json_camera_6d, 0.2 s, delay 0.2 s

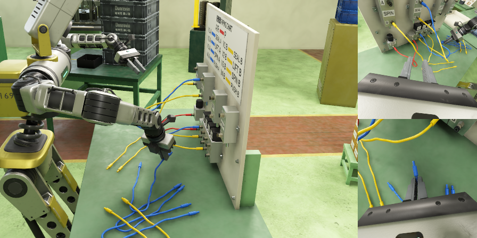R -53 139 1394, 20 65 73, 87 22 -44, 4. L -178 -222 1714, 65 71 -29, -64 29 -72, 26. Base. Camera 758, 3 -92 -39
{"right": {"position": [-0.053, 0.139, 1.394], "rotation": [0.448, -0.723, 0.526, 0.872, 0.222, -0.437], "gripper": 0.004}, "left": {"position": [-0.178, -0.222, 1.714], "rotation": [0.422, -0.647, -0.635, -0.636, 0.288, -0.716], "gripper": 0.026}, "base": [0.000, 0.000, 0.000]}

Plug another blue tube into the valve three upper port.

{"right": {"position": [-0.012, 0.110, 1.385], "rotation": [0.792, -0.574, 0.209, 0.476, 0.365, -0.800], "gripper": 0.000}, "left": {"position": [-0.178, -0.222, 1.714], "rotation": [0.422, -0.647, -0.635, -0.636, 0.288, -0.716], "gripper": 0.026}, "base": [0.000, 0.000, 0.000]}
